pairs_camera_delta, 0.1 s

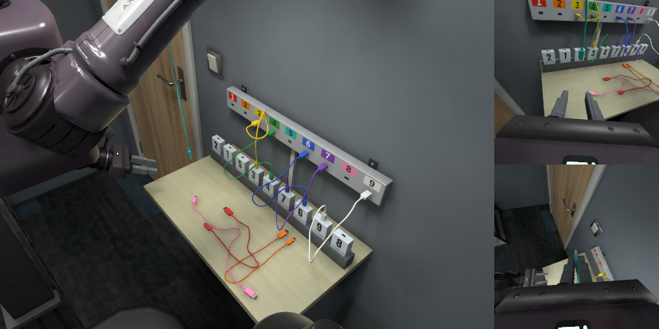R -216 -378 843, 2 24 97, 89 -44 9, 8. L -288 8 1053, 86 17 49, 30 60 -74, 32. Base. Camera 796, 0 -77 -63

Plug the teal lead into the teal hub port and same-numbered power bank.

R: position x=+0 y=+0 z=+0 grip=-8 | L: position x=+0 y=+0 z=+0 | base forward=+0 left=+0 turn_left=+0.0
